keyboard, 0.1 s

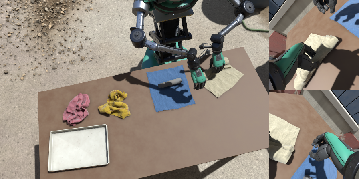R 307 1249 609, -1 100 0, 45 1 -89, 24, tips 15 27 124, 21 66 125, 4 66 125, -13 67 122, -27 69 109. L 432 1315 745, -1 100 3, -20 -4 98, 22, tips 19 -28 125, 20 -68 126, 4 -62 125, -13 -58 121, -27 -60 109. Base. Camera 2154, -6 91 42, 100 7 0

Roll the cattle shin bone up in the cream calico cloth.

L> q2 z11 thumb -1 12 1 index 0 -10 1 middle 0 -10 0 ring 0 -11 0 little -1 -11 0
